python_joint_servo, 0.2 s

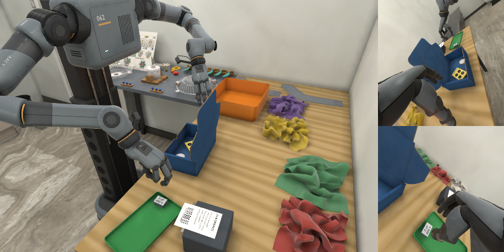R joints -7 65 -27 123 23 -50 49, 479 -305 121, -1 0 -100, 100 4 -1, 40, tips 17 18 124, 26 75 125, 6 75 124, -13 40 67. L joints 11 77 -34 124 -111 37 164, 408 146 174, 14 1 -99, -55 83 -7, 93, tips 16 8 123, 29 -101 125, 6 -102 125, -17 -101 122. Torso joints 770. Base. Camera 828 -689 639, -42 72 -55, 88 48 -4
right.servo_j([-0.124, 1.138, -0.469, 2.140, 0.398, -0.880, 0.863])
right.gripper.move(0.040)
right.move_thumb(0.017, 0.018, 0.124)
right.move_index(0.026, 0.075, 0.125)
right.move_middle(0.006, 0.075, 0.124)
right.move_ring(-0.013, 0.040, 0.067)
left.servo_j([0.184, 1.350, -0.600, 2.173, -1.936, 0.637, 2.869])
left.gripper.move(0.093)
left.move_thumb(0.016, 0.008, 0.123)
left.move_index(0.029, -0.101, 0.125)
left.move_middle(0.006, -0.102, 0.125)
left.move_ring(-0.017, -0.101, 0.122)
torso.move(0.770)
base.move(0.000, 0.000, 0.000)

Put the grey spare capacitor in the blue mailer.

right.servo_j([-0.124, 1.127, -0.456, 2.123, 0.388, -0.896, 0.890])
right.move_thumb(0.017, 0.019, 0.124)
right.move_ring(-0.013, 0.040, 0.068)
left.servo_j([0.183, 1.351, -0.600, 2.173, -1.934, 0.635, 2.868])
left.move_thumb(0.016, 0.008, 0.124)
left.move_ring(-0.018, -0.102, 0.122)
